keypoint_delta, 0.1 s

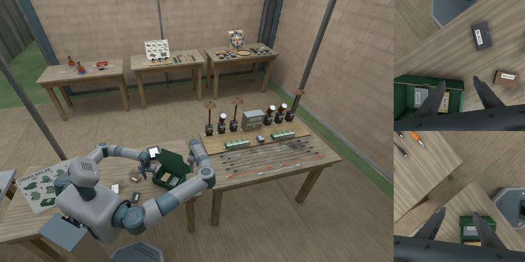R -28 1273 1034, -1 100 -2, -57 -2 -82, 72. L -388 1354 995, 1 100 1, -98 1 19, 72. Base. Camera 1474, -1 65 76, 100 1 0

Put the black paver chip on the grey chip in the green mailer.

R500500500 L444517455497499490500500506 B500500500
